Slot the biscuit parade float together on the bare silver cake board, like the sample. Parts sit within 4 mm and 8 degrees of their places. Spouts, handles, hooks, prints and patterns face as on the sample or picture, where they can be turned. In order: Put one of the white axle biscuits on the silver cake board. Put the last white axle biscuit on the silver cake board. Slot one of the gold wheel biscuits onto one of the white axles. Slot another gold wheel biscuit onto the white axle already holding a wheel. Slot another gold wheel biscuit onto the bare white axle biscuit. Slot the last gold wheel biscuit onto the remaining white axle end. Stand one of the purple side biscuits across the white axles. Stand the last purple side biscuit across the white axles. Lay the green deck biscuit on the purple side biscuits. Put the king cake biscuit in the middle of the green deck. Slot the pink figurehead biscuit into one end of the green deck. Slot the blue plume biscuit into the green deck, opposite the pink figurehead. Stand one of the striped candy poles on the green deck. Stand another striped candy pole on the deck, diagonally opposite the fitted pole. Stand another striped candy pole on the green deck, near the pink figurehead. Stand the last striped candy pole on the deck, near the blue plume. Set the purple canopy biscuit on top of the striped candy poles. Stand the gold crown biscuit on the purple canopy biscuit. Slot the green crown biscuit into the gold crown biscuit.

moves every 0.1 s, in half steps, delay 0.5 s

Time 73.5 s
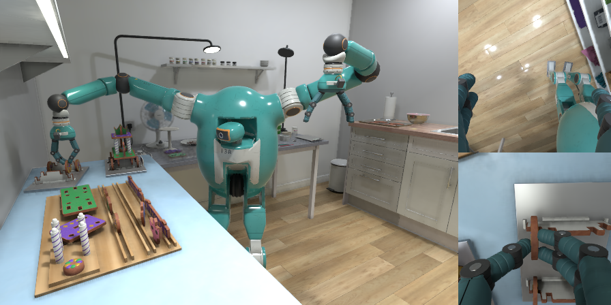C515 R334580518500600499405499469003t500489645i512511646m488509647e379502575 L588530479500600500400500503126t500575645i512426647m488426647e641489529

R500520500
R501520499
R501520499
R500516500
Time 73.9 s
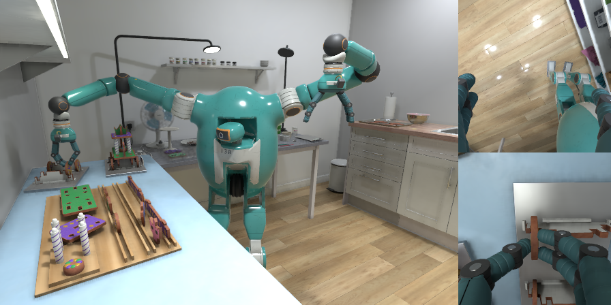C515 R334582518500600499405499469003t500489645i512511646m488509647e379502574 L588530479500600500400500503126t500575645i512426647m488426647e641489529

R500510500
hold
R500502500
Rt500507497i500494497m500494498
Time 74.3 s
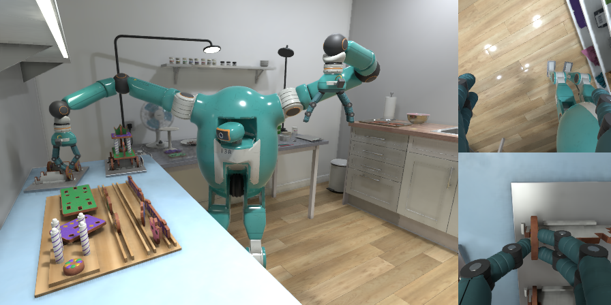C515 R334586518500600499405499469003t500489645i512511646m488509647e378502573 L588530479500600500400500503126t500575645i512426647m488426647e641489529

Rt500505498i500495498m500495498
Rt500502499i500499499m500498499
Rt500499500i500501500m500501500
Rt500498500i500503500m500502500
